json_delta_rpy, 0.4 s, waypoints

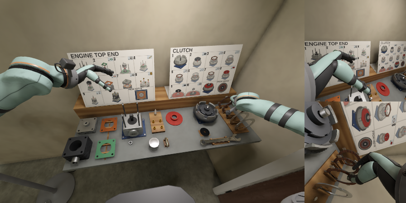R 487 -563 943, 0 -50 -87, 98 -17 10, 9, tips 13 24 105, 13 55 105, 5 37 62. L 479 87 1195, 6 -78 -62, -100 -4 -4, 81, tips 13 10 103, 18 -89 104, 3 -89 105. Base. Camera 105 -13 1447, 69 -11 -71, -14 -99 1

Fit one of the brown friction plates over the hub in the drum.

{"right": {"position": {"x": 1.0, "y": -0.9, "z": 1.1}, "rotation": {"roll": -0.5, "pitch": 0.1, "yaw": 0.0}, "grip": 0.01, "thumb": {"thumb_x": 0.0, "thumb_y": 6.0, "thumb_z": 0.0}, "index": {"index_x": 0.0, "index_y": -5.2, "index_z": 0.6}, "middle": {"middle_x": 0.0, "middle_y": -0.2, "middle_z": -0.1}}, "left": {"position": {"x": -0.1, "y": 0.0, "z": 0.0}}}
